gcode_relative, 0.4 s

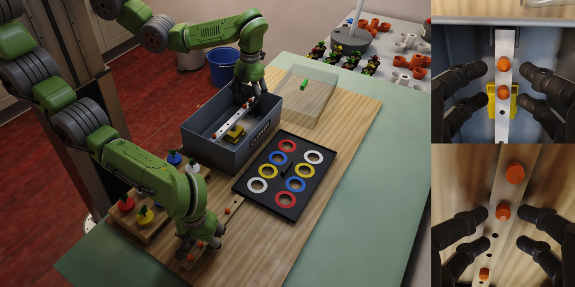R 577 -168 38, -5 20 -98, -97 -26 0, 28, tips 18 -22 147, 18 22 147, -18 22 147, -18 -22 146. L 429 288 117, 0 0 -100, 100 -1 0, 31, tips 18 23 147, 18 -23 147, -18 -23 147, -18 23 146. Base. Camera 857 -464 774, -43 56 -71, 82 58 -3

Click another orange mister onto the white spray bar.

T1 G91 G1 X-0.8 Y0.5 Z1.2 A0.0 B0.0 C0.0 S25.4
T1 M100 (thumb) 0.0 2.5 0.0
T1 M100 (index) 0.0 -2.7 0.0
T1 M100 (middle) 0.0 -2.7 -0.1
T1 M100 (ring) 0.0 2.7 -0.3
T2 G91 G1 X0.0 Y0.0 Z0.0 A0.0 B0.0 C0.0 S30.8
